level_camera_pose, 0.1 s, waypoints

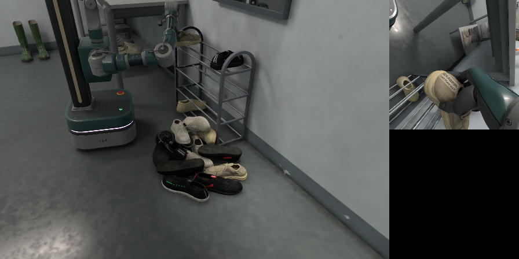R -111 469 1714, 46 87 19, -63 17 76, 60, tips 28 11 126, 21 90 128, 3 81 127, -14 75 123, -27 70 109. Base. Camera 1057, 1 57 82, 100 -2 0
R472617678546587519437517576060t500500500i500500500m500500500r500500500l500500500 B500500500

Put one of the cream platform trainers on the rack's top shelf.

R486621686545587518437517576046t493536493i501490501m501486497r501487497
